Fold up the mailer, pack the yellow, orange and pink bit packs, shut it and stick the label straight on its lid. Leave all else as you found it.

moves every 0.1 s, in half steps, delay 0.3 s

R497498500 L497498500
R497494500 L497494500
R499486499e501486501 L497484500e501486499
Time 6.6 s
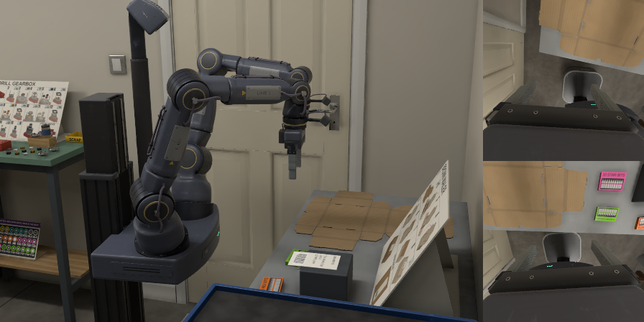C516 R539625641500600500480500402110e469559609 L551626720500600500480500402110e477557747

R499472499e501472499 L499472499e501470499
R497458500e501460499 L499458499e503460500
R497452500e500458500 L499452499e501460501
R500446500e500456503 L497446500e500456500
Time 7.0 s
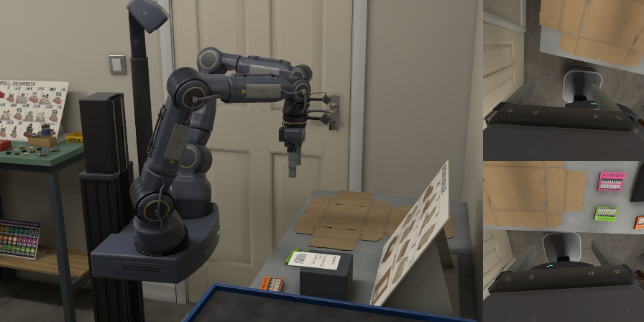C516 R539621641500600500480500402110e469556609 L551623720500600500480500402110e477554747

R499452499e501458501 L497452500e500458500
R497456500e500458500 L499456499e501458499
R497458500e501458499 L499458501e501458499
R497456500e500458500 L497454500e501458499
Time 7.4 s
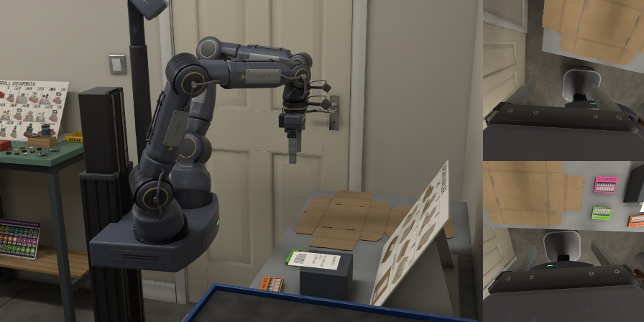C516 R540612641500600500480500402110e468549609 L550614720500600500480500402110e477548747

R497460497e500460500 L497458500e500460500
R499458499e500460500 L499458499e503460500
R499460499e501458499 L499460499e503458500
R497460500e501458499 L497460500e501458499
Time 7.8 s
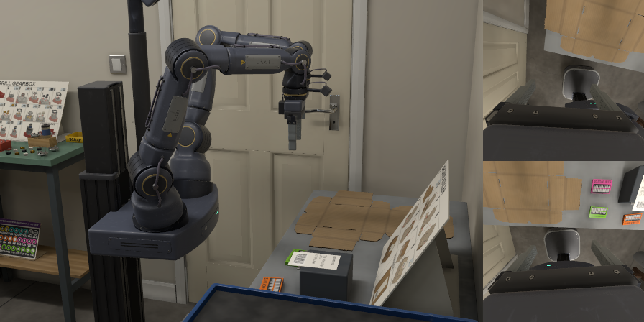C516 R539603642500600500480500402110e468540609 L551604720500600500480500402110e477539747

R497458500e500458500 L497458500e500458500
R497458500e501458501 L499458499e500458500
R497466500e503458500 L499466499e503458500
R497480500e503472500 L497480500e503470500
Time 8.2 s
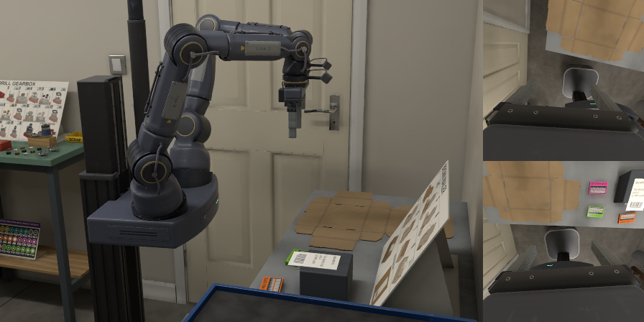C516 R540593641500600500480500402110e468529609 L551595720500600500480500402110e477527747

L497494500
hold
R499498499
hold
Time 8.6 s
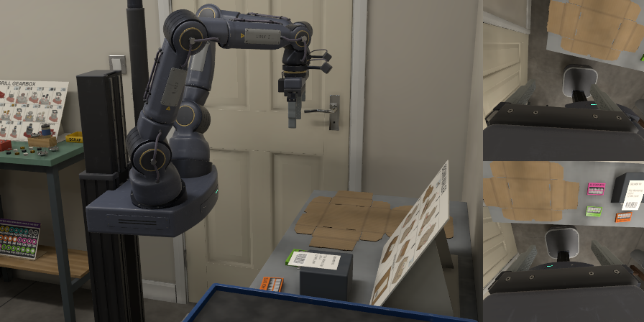C516 R539589642500600500480500402110e469523609 L551590720500600500480500402110e477521747

hold
R494544492501500499460 L497544489499500499460
R491592486504500499460 L497590477497500500460
R490612482504500499460 L498608473496500501460
R490612482504500499500 L498608470496500501500
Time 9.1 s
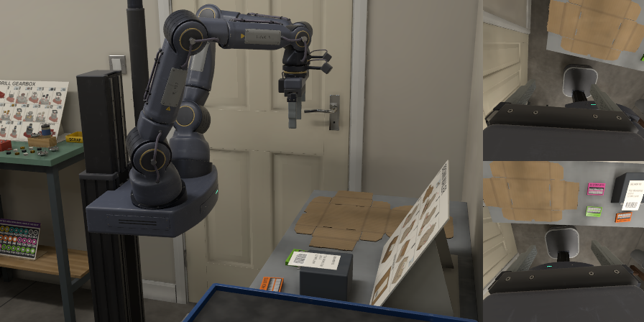C516 R540590641500600500480500402110e469523608 L551591720500600500480500402110e478521747

R488610483504500499500 L497608472494500500500
R488610483504500499460 L497606475496500499460
R491610483504500499465 L497608475496500499467
R491610483504500499500 L498608473
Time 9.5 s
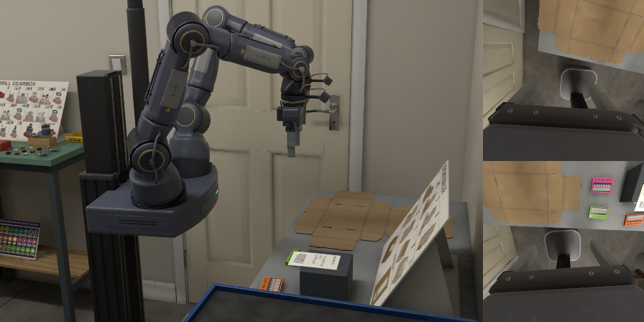C516 R538614638501600503480503402092e472525606 L551615714499600497480497402091e487524744

R491608483504500499500 L498604473496500501500
R490598485504500499500 L498594476494500500500
R493562490 L497560486
R496524496 L497522494
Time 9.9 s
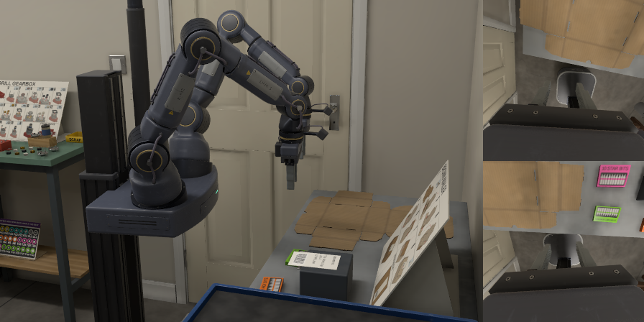C516 R536638634501600506480506402049e482530605 L551638709499600494480494402050e501529740

hold
R497498500 L497498500
hold
hold
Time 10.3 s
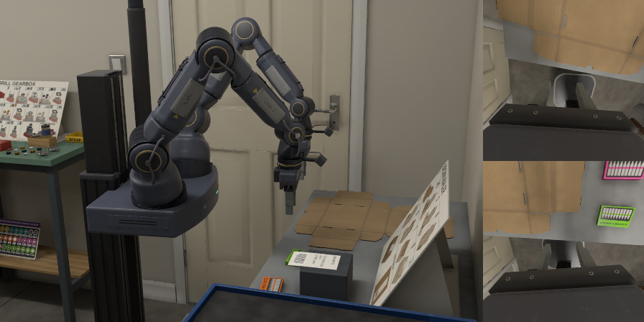C516 R536650632502600508480508402049e487533605 L550649706499600492480492402050e506532738

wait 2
R497496500
L496496499
hold
R497498500
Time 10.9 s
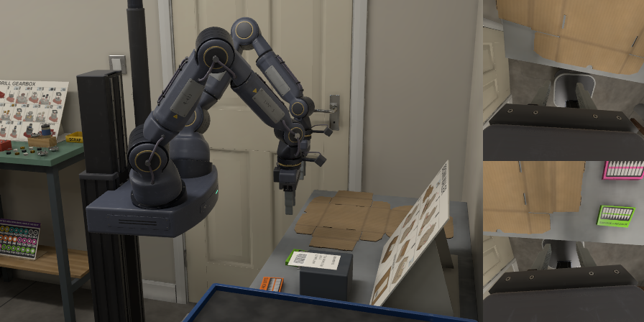C516 R535649632502600508480508402049e486533605 L550649706499600492480492402050e507532738

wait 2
B502504498
B506515491
B513529482
B518541475
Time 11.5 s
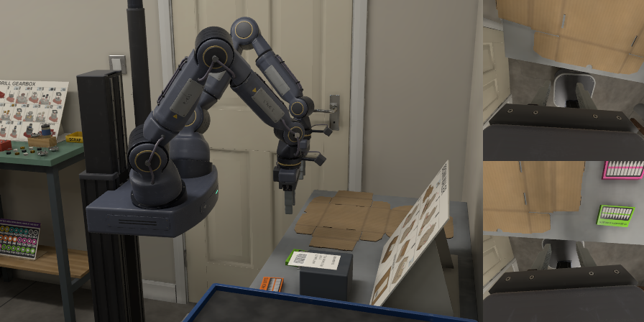C516 R535649632502600508480508402049e486533605 L550649706499600492480492402050e507532738

B521547472
B521545473
B518538476
B512526483
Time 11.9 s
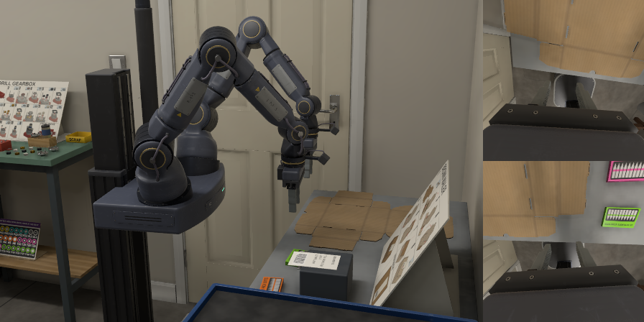C516 R541649639502600508474508404049e492533616 L560649711498600492474492404050e521532747

B505512493
hold
hold
hold
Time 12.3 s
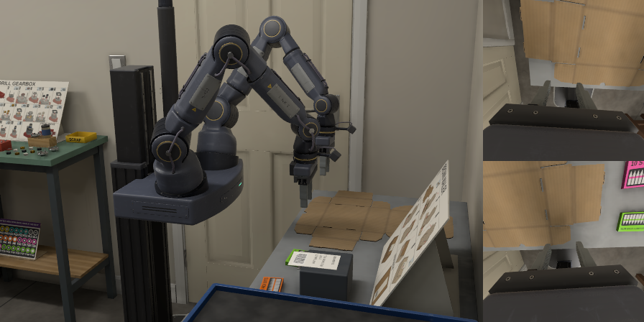C516 R549649645502600507469507405049e496533623 L572649716498600492468492405050e532532753

hold
hold
hold
hold
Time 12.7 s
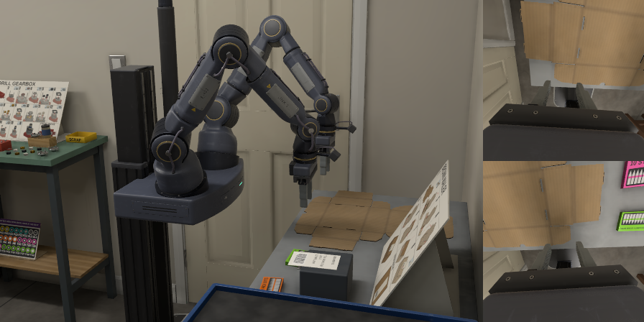C516 R548649645503600507469508405049e496533623 L571649716498600493468492405050e532532753

R500536500 L500536500
R501570501 L503570503
R503580500 L504580501
R501568501 L501568501
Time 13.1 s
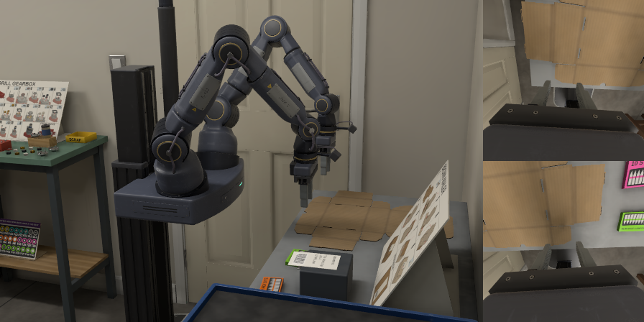C516 R548652645503600507469508405049e498534624 L572652716498600492468492405050e534533752

R499554501 L499554501
R497542500 L499542501
R499528499 L500528500
R497520500 L499520501
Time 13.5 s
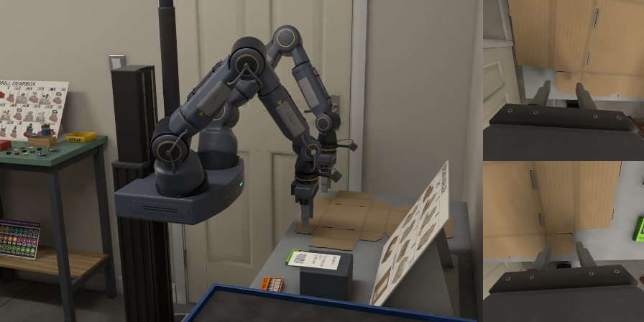C516 R549667645502600507469508405049e509543625 L572667716498600493469492405050e543542748

R499512501 L499512501
R497508500 L497508500
L499506499
hold
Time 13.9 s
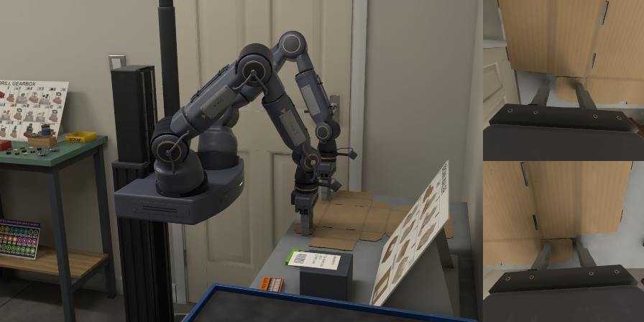C516 R549672645503600507469508405049e512545626 L573672717498600493469492405050e546545746

hold
R500506506 L496504493
R502504513 L496502487
R505504518 L493502482
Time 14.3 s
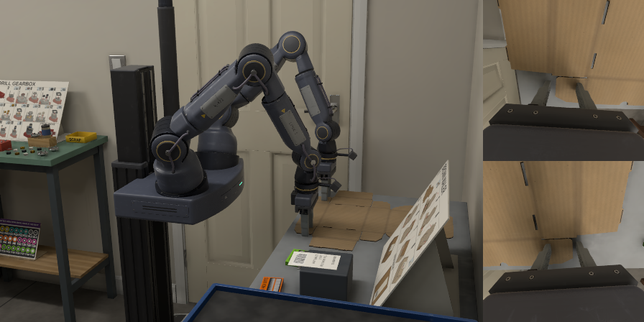C516 R549672645503600506469507405049e512545627 L573672717498600493469493405050e546545745

R505502524 L491500478
R505496521 L490494482
R502488513 L493488490496500501500
R502478513510500496500 L494478489492500503500
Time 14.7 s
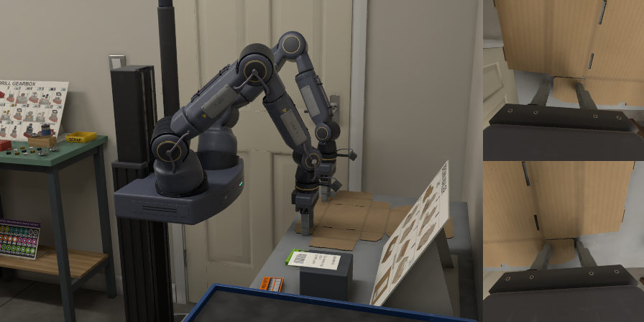C516 R550672647502600506468506405051e513546629 L572672714498600494469494405052e546544743

R502472513514500494500 L494474489487500504500
R503470514520498494500 L494470486480500506500
R503466517524498492500 L493466485476500508500
R506462523527500490500 L493464479473500508500
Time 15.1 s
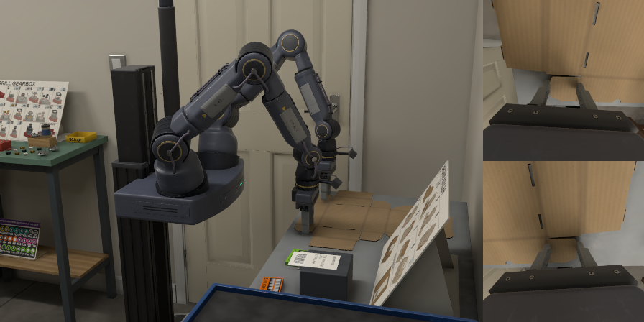C516 R550670647503600508468509406051e511544628 L572670714497600492469491405052e545543745

R508462527530500490500 L490462473472500509500
R509466531531500488500 L488466469470500510500
R511472535531498488500 L487470465470502510500
R511478538530498490500 L485478463468502510500
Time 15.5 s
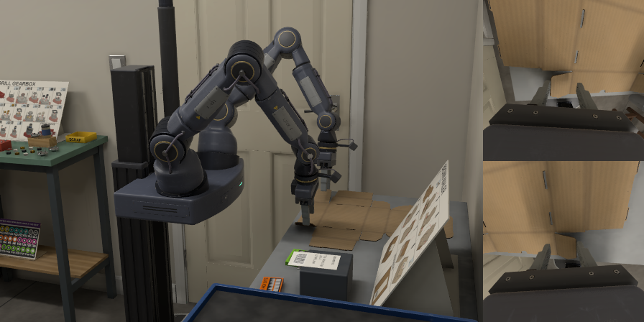C516 R551661650508596526469527409051e503543613 L571661712492596474470473408052e542542760

R512486539531500491500 L487484462468500510500
R511494538532500490500 L485494463468500510500
R509504537530500490500 L485504463470500510500
R511520538521500493500 L487518462479500507500
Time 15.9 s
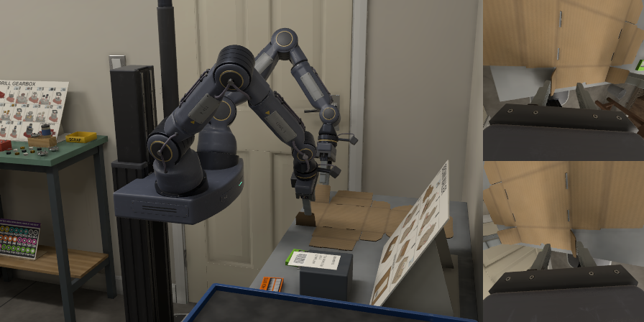C516 R552656655514590541472544415050e499545605 L569656707486590458472456415051e541544768

R512534542514498497500 L485534461489500503500
R515534545507498498500 L485534455493500502500
R509528539501500499484 L484528462497500500484
R505538530 L485536472
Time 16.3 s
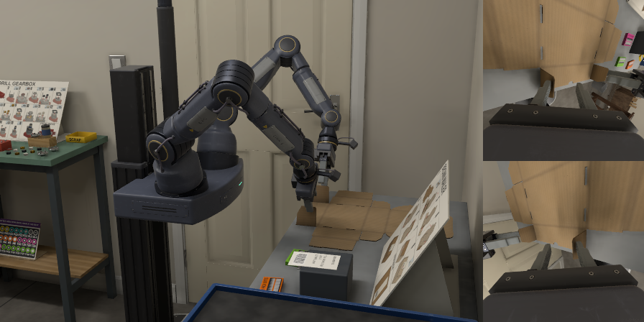C516 R555658664518580557475559424049e500556595 L567658698481581444475441423051e546553774

R502544518 L490542482
R500530506 L496530493
R497502500500500500510 L499506501501500499510
R496472493494500500500 L500474506504500499511
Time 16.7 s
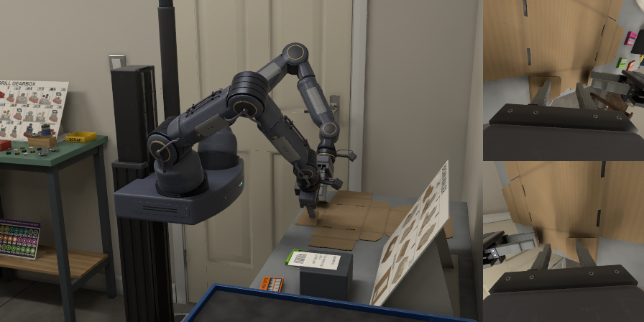C516 R557666670519580557475560424040e508562598 L564666692481580443475440424050e552559770

R491446475487500504500 L509444522513500496500
R489436456479500507500 L518434539521500493500
R496442441470500510500 L531442549527500490500
R514458428466500512500 L555460550532500490500
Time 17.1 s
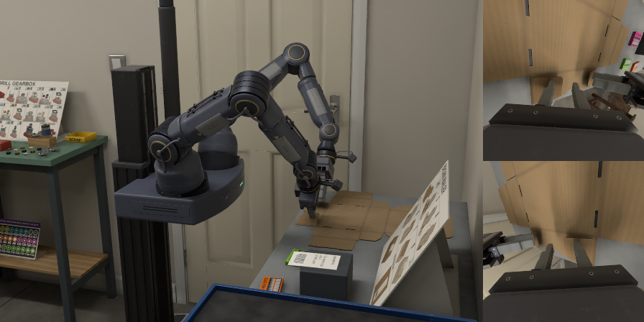C516 R556661667518583553474556421050e505555601 L566661694482583448474445421040e548553768

R534476419465500511500e502472541 L577478544535500489500
R559496418468500510500 L597496527532500490500
R576514424472500509500 L606512511527500490500
R589524433476500508500 L610524498522500491500
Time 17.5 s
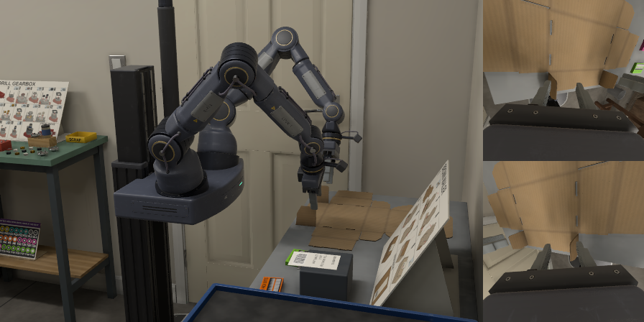C516 R559652653511594533470534411050e501543611 L577652704489594468471466411050e541542760

R594528440480500506500 L610530489521500493500e554564441
R592530447483500506500 L604530484518500493500
R588530452485500505500 L599530484515500493500
R555520469490500502500 L561518489510500496500
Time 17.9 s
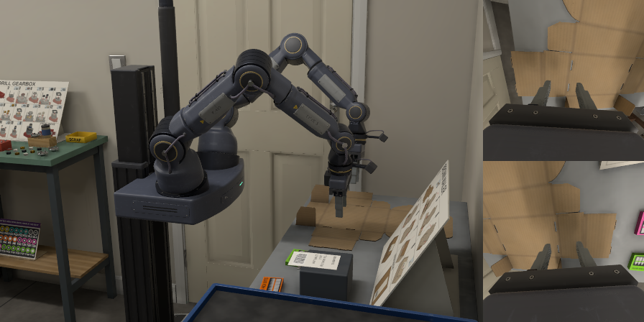C516 R578656638505599516469516406050e513552617 L600657705495599485469484406050e551551748

R518506490494500500500 L523508497
R501498499
hold
hold
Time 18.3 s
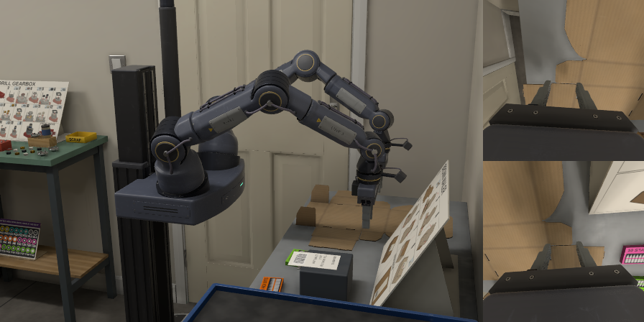C516 R591661631502600508468508405050e522563621 L614661703497600493469492405050e557561740

hold
R494532500 L496532499
R493562502 L494562500
R494562500 L496560499
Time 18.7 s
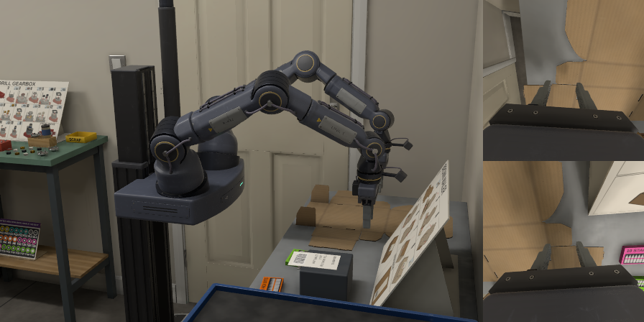C516 R591661631502600507468508405050e522563621 L614661703497600493469492405050e557561740

R499536501 L499534499
R499514507 L496514496
R500504511 L494504492
R502504518 L491502483
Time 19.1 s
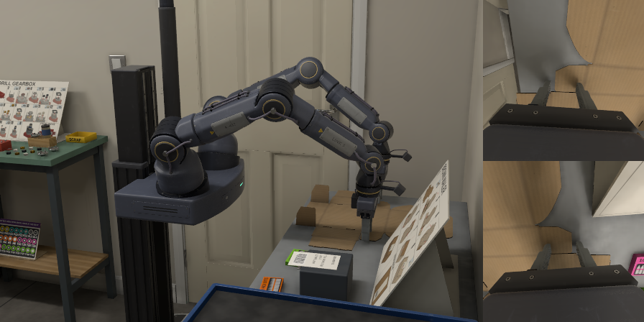C516 R590672631502600507468508405050e524569621 L614672702497600493469492405050e560567738

R505502524 L490500479
R503496520 L493494485
R500488514 L496486490
R502478513508498497500 L494478489493500502500
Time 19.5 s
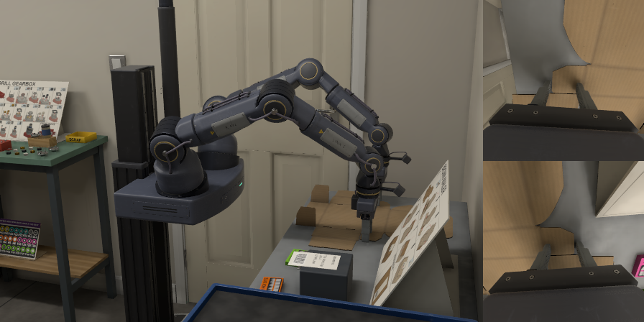C516 R591672633502600506468506405051e525569623 L613672700498600494469493405051e560567737

R502472513514498494500 L493472487487500504500
R500470514518500493500 L493468485480502506500
R503466517522500491500 L491466483476500508500
R505462521528500491500 L490462479473500508500
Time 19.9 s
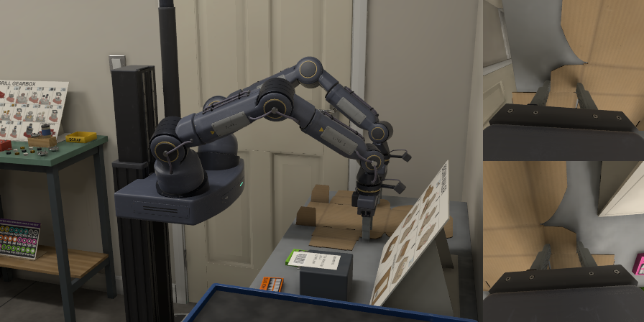C516 R591669634503599510469510406051e524567621 L613669700497600491469490405052e559565739

R505462527531500491500 L490462473470500510500
R505464532531500491500 L488466469470502510500
R506470537530498490500 L487470465470502510500
R509476539530498490500 L484476462470500510500
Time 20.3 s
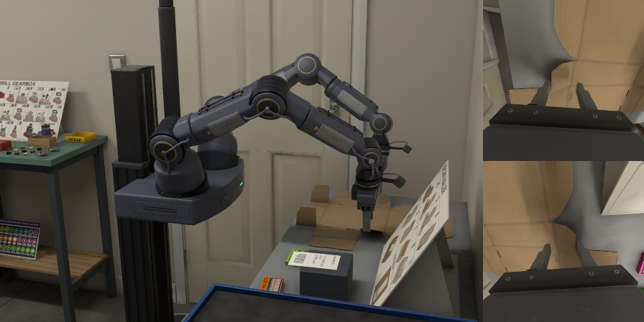C516 R592661636509596526469528409051e520565613 L612661698492596474470473409051e559564747

R509484539531500491500 L484484462468500510500
R509494539531500491500 L485494463468500510500
R508504538528498491500 L487504465470500510500
R508520538520498494500 L485518463482500507500
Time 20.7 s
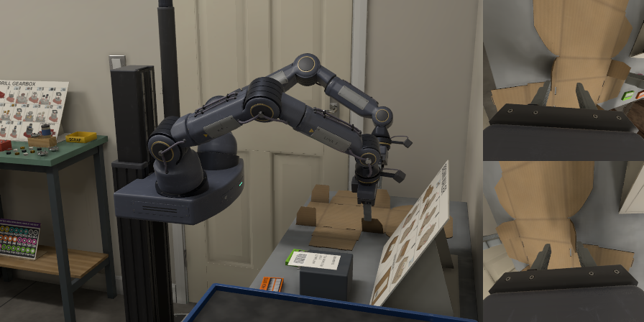C516 R594655642515588544472547416050e517566607 L610655692486588456472453416050e559566753

R509534539513500498500 L484534462490500504500
R512532542 L484530456
R508528541503500497484 L484528462496500499484
R503538531 L485536472
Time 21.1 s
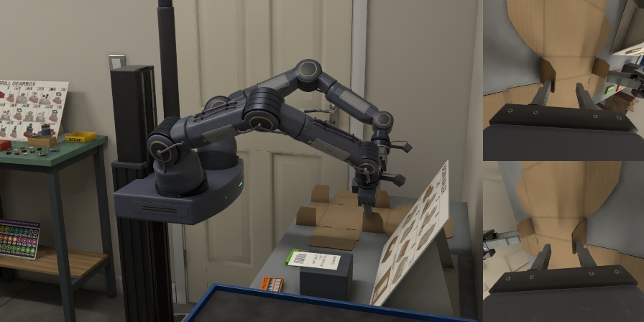C516 R597658650518581556474559424050e518573604 L608658684481581444476441423050e561572755

R505544518 L491544483
R502528507 L496528493
R497504500499500499504 L497504500501500499516
R493472490493500502500 L502474510507500498500
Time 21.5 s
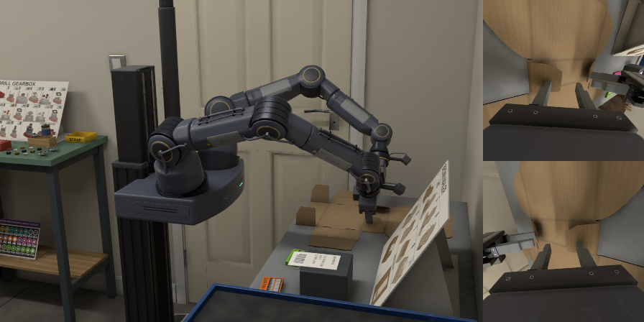C516 R598666656519580557475560424046e521579606 L606666678481580443475440424034e563577752

R488440475486500506500 L506444525515500495500
R477428461475500509500 L509430542522500491500
R462440458469496509500 L508440547527504490500
R447456471472480503500 L502454544521518487500
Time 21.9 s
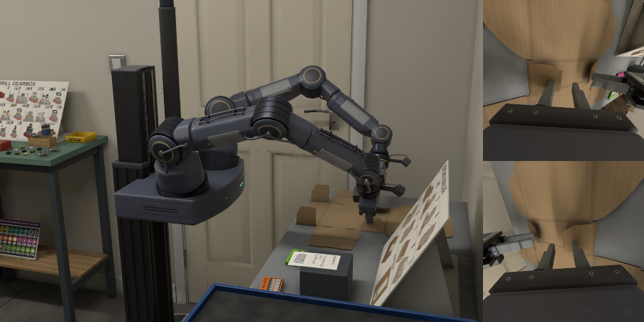C516 R598663654518582554474557422034e521577607 L607663679482582446475443422034e563576751

R433474488477462498500 L494470535510534484460
R422488509481452493500e472460495 L482484524500544483460
R418494521483450492500e473462496 L473494513495548485460
R414498528483448492500e473462505 L469498506495548485500
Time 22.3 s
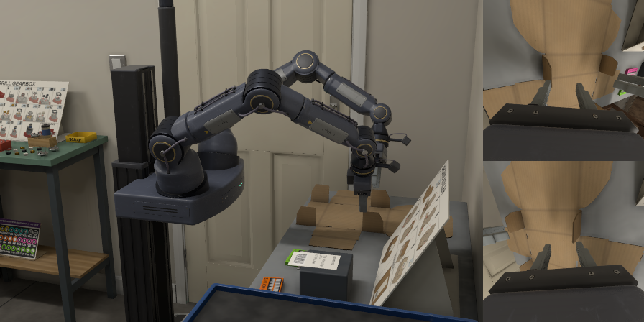C516 R587651647510593536486537408050e514558611 L607651689486591462459459419050e557561750

R414500531483448492500 L470500505495548485500
R416500530484450493500 L470500505495550485472
R416500530484448493500 L470498505495550485500
R424502538483448492500 L472502503495550485500
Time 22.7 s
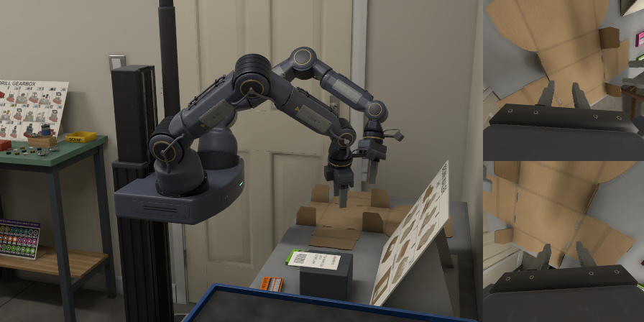C516 R569651653504596527523525406050e508549612 L602651692483592464429464440021e556560754

R441506549483448492500 L477506503495550485500
R467512568484450493500 L483514500494548486500e509518511
R487518588484448493500 L489522497494550486500
R508522602483448492500 L494530494495550485500
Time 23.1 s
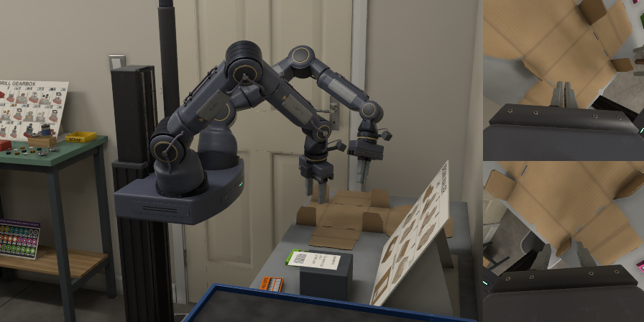C516 R554652661502599515559511420050e504542618 L596651692481593468408472473004e555559756

R519524610483448492500 L497532492495550485500
R523524611483450492500 L497532492495548485500
R520522603486454492500 L498528493495544485500
R513514565491470495500 L500516494496528490500
